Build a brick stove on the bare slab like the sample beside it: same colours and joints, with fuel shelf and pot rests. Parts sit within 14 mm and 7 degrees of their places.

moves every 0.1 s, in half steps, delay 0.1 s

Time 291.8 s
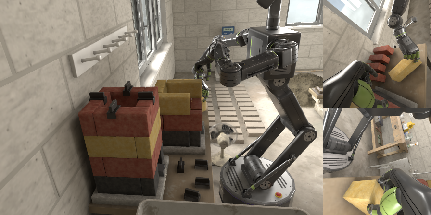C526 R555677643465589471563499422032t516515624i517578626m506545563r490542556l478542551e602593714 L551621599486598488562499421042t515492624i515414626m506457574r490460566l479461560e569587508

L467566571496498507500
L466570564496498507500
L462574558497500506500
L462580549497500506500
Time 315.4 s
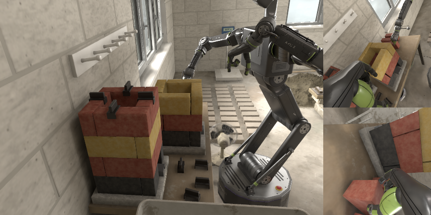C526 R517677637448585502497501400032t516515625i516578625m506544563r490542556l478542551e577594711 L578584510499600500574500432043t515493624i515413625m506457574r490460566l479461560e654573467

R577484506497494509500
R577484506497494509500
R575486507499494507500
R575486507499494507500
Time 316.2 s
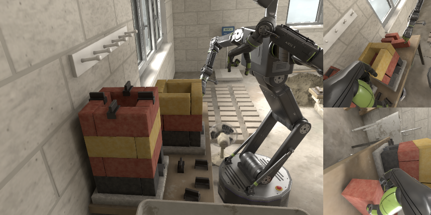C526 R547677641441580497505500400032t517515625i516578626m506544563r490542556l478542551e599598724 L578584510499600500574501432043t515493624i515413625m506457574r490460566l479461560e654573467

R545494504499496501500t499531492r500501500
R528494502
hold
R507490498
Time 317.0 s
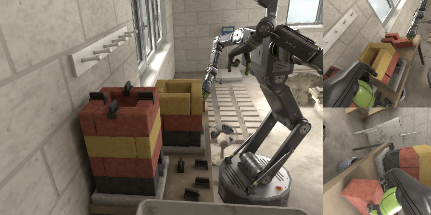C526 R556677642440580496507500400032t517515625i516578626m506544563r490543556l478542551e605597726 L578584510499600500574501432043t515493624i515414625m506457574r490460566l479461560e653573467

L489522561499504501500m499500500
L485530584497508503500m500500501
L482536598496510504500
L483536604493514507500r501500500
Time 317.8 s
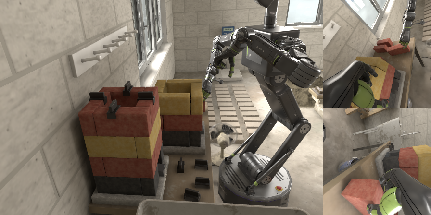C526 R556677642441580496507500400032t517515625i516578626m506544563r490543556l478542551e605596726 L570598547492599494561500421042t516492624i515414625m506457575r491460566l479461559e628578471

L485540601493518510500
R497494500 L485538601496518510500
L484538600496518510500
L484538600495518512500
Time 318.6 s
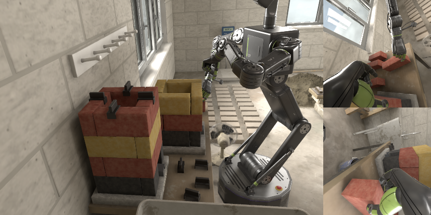C526 R556677642441580495508500400032t517515625i516578626m506544563r490543556l478542551e605597726 L560617592476596490537500407042t515492624i515414625m506457575r491460566l479461559e589587498

L469552583498518511500
L465556582498518511500
L460560578498518511500
L457562572499518513500
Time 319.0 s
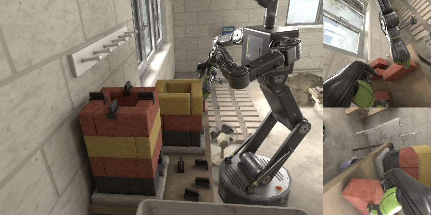C526 R556677642441580495507500400032t517515625i516578626m506544563r490543556l478542551e605596726 L552629611467594491524500403042t515492624i515414625m506457575r491460566l479461559e581594515

L456564568499516513500
L451568564499516513500
L450572560500516511500
L450572557500512508500e498522564
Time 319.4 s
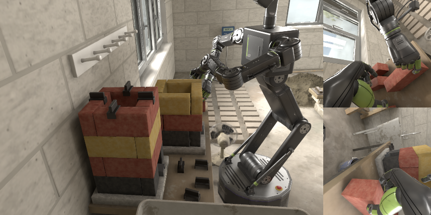C526 R556677642441580495507500400031t517515625i516578626m506544563r490543556l478542551e605596726 L542643627458591495512500401042t515492624i515414625m506457575r491460566l479461559e578600530

L452574554500508506500
L457576550502504504500
L467568532
L482552513
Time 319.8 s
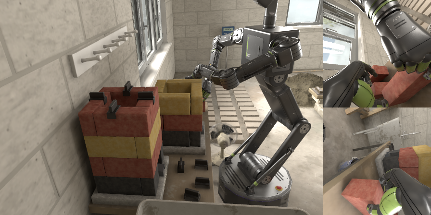C526 R556677642441580495507500400031t516515625i516578626m506544563r490543556l478542551e605596726 L532660640455589497506500400042t515492624i515414625m506457575r491460566l479461559e578606545

L493530502
L498510496
L501500496
hold
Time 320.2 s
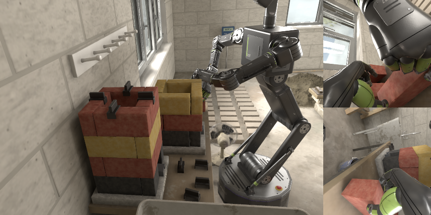C526 R556677642441580495508500400032t516515625i516578626m506544563r490543556l478542551e605596726 L530666641455589497506500400042t515492624i515414625m506457575r491460566l479461559e580609549

L501498499
hold
hold
L501498496
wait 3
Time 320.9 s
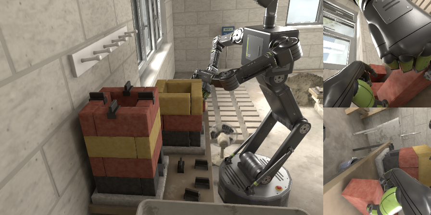C526 R556677642441580495507500400031t516515625i516578626m506544563r490543556l478542551e605596726 L530666641455589497506500400042t515492624i515414625m506457575r491460566l479461559e580609549

L501508493
L502520489499496501500
L502534486
L502542489e519536506
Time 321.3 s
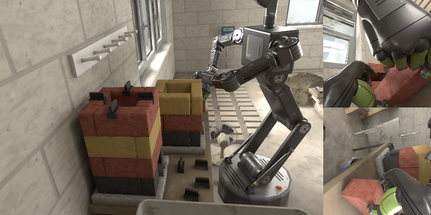C526 R556677642441580495507500400031t516515625i516578626m506544563r490543556l478542551e605596726 L530669639454589496508500400042t515492624i515414625m506457575r491460566l479461559e581611549

L501538493e519534509
L503526497
L501512499
hold
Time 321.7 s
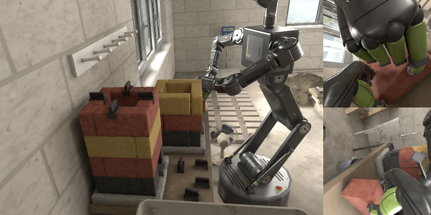C526 R556677641441580495507500400031t516515625i516578626m506544563r490543556l478542551e605597726 L530677638455589496508500400042t515492624i515414625m506457575r491460566l479461559e584616549

hold
L504496498
hold
hold
L501498499t500495500i500505500
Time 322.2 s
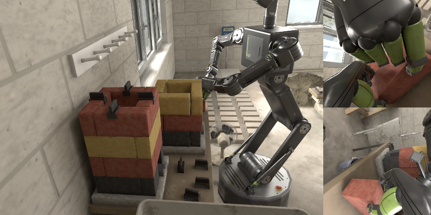C526 R556677641441580495508500400031t516515625i516578626m506544563r490543556l478542551e605597726 L530677638454589496508500400042t515492624i515414625m506457575r491460566l479461559e584617549

Rt497531492
Lt500495500
Lt500496500i500505500
Lt500496500i500505500
Lt499500500i500501500
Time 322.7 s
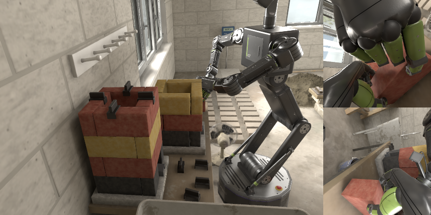C526 R556677642441580495507500400031t516515625i516578626m506544563r490543556l478542551e605597726 L530677638454589496508500400034t515487624i515420626m506457575r491460566l479461559e584617550

Lt500489499i501511499m500500498r499499499l500499499
Lt501477497i502522496m500500497r500500497l500500498
Lt502470494i503530493m500500497l501500497
R497488500 L501490499m500500497r500500497l501499497
R497480500 L501482499t503469492i504532491m500500497r500500497l501499497
R500470500 L501470499m500500497r500500497
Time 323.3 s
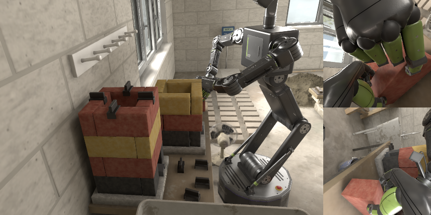C526 R555676642441580495507500400031t516515625i516578626m506544563r490543556l478542551e605596726 L529676638455589496508500400031t515485624i515421625m506456571r490460562l479460556e584617550

R501462499 L506460500m500500497r500500497l500500498
R504454498 L507448501t500470492m500500497r500500497l500500498
R503456500 L509444503
R503472500 L507452504m500500497r500499498l500499498
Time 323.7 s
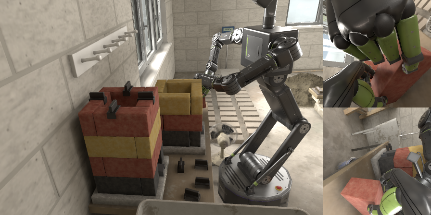C526 R555669641440580495507499400031t515515625i516578626m506544563r490543556l478542551e604591728 L529671637455589495508499400031t517485625i516421626m506456567r491460559l479460553e583615548

L507470504
hold
Lm500499498r499499499l500499499
R500492500 L506482503
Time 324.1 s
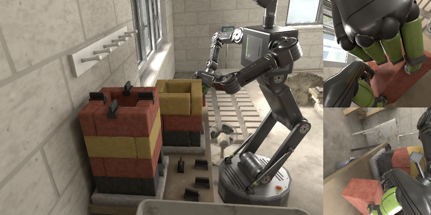C526 R555667642441580495507499400031t515515625i516578626m506544563r490543556l478542551e605589728 L529668638455589495508499400031t517485624i516421626m506456565r491459557l479459552e582613547

R500478500501498501500 L506468500501498499500
R499462499501496499500t500531492 L503454497501496499500r500499499
R496456496501494499500 L500446494503494497500
R493458496503492497500 L498446490501492496500
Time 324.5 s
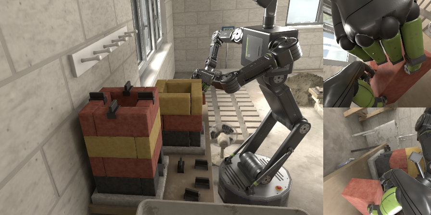C526 R555662641442581494509499400031t515515625i516578626m506544563r490543556l478542551e605587729 L529663637456590495511499401031t517485624i516421626m506455563r490458556l478458551e581612546

R493458496501492496500 L497446489501492496500
R491454495501490496500 L494446489501492496500
R491452495501490496500 L495442487501490496500e483460495
R490446493503488494500 L494438483503488494500e478448491
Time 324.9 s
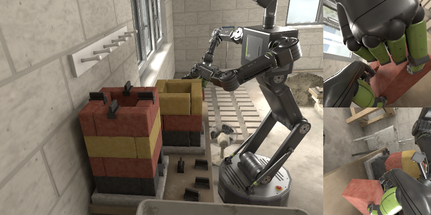C526 R553654640445583491516500401031t515515625i516578625m506544563r490543556l478542551e604582729 L527654634460591492517499402031t517485624i516421626m506455563r490458556l478458551e579608545

R488442492501486493500 L492434479503486494500e481452491
R485436489501484493500 L491430478503486491500e484448488
R481424488504482490500 L486416471502482489500e481432488
R477410484505478488500 L483404465504478487500e482420484
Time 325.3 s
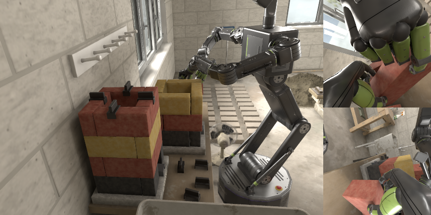C526 R550644639450586487525500403031t515515625i516578625m506544563r490543556l478542551e603580729 L525644630465593490526500404031t517485624i516421626m506455563r490458556l478458551e575598541

R477400478504478487500 L482398461504478487500e487418482
R479400475504482490500 L484396458505482486500e492432482
R486402471504488490500 L487396458507488487500e497448483
R493404463504494493500 L490396458507494487500e499454483
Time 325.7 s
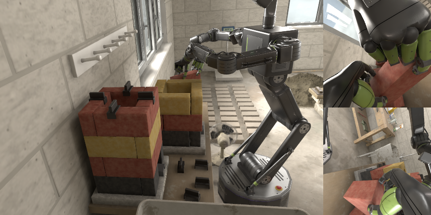C526 R544622634461590482541500409031t514515624i515578625m506544563r490543556l478542551e594582725 L521622622478597489542499409031t517485624i516421626m506455563r490458556l478458551e573582536

R500406456503500494500e438494461 L494398456507500487500e499460480
R507408452501506496500t502531492e442486462 L498402455505506488500e502462483
R512410443500514500500e443478458 L500404453505514488500e504458487
R519420436500520503500e443476455 L502412450505520488500
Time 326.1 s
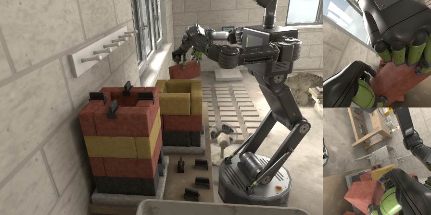C526 R543602624464592484539499408032t514515624i515578625m506544563r490543556l478542551e581581717 L520603613487599494540499408031t517485624i516421626m506455563r490458556l478458551e573574531

R517430426500524503500 L504422443503524491500
R515440416500524503500 L502434436501524496500
R512454408499524504500 L497448427501524499500
R506466402497522503500 L496462419500522500500
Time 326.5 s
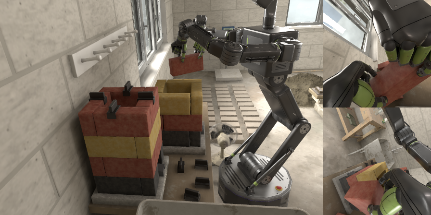C526 R545589608460591491522500402032t514515624i515578625m506544563r490543556l478542551e567574705 L520589601492600498523500403031t517485624i516421626m506455563r490458556l478458551e574568527

R503476399497520503500 L494472415499520501500
R502484398499518504500 L493480414499518504500e513494468
R501492397499518504500 L494490412499518507500e512504467
R499498395499516504500 L493494411499516510500
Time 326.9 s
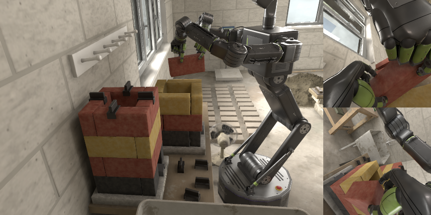C526 R544585587457590497507500400032t513515624i515578625m506544563r490543556l478542551e555567684 L518585583489599499508500400031t517485625i516421626m506455563r490458556l478458551e577568520

R498500397499514504500 L491498413498516511500t498469492r500499500
R496502398499514504500t504531492 L490500411499514513500
R493500398499514507500 L490498411499514513500
R493498398499512507500 L490496411499512513500
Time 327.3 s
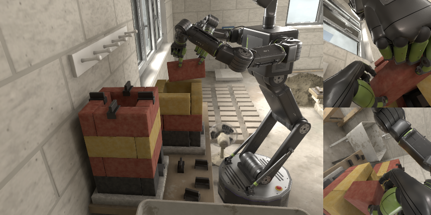C526 R541586565454589503495500400032t513515624i515578625m506544563r490543556l478542551e550563661 L516586564481598501496500400031t518485625i516421626m506455563r490457556l478458551e580570511

R492496400500510508500 L488494410501512514500
R491492401499510510500 L485490410501510517500
R487488403499508513500e522486406 L481486412502508521500
R485486407501504514500e532464413 L480484413501506523500
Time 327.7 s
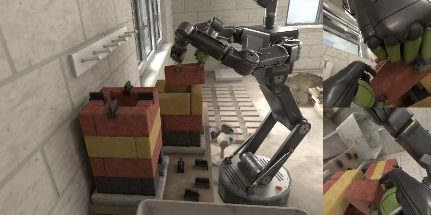C526 R537586542449586508486500401032t513515624i515578625m506544563r490543556l478542551e551560639 L512585544470595504488500401031t518485625i517421626m506455563r490457556l478458551e584572504

R487496420502502515500e537454425 L480494424501504523500
R491506437501502514500e532474439 L484506441501502520500
R496516461e518502460 L490518464501500514500
R501520484499500504500e506514479 L495522485
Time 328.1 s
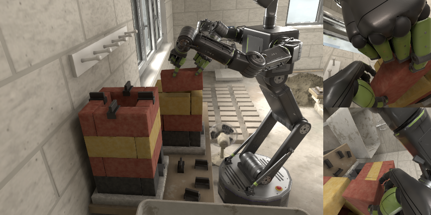C526 R532587526441580511483501401031t513515624i515578625m506545563r490543556l478542551e558552622 L508586528457590507485500401031t519485625i517421626m506455563r490457556l478458551e588573498

R504512498t505531493e502512489 L497514500
Re501506496 Lt495469492
R509494503499498501500
hold
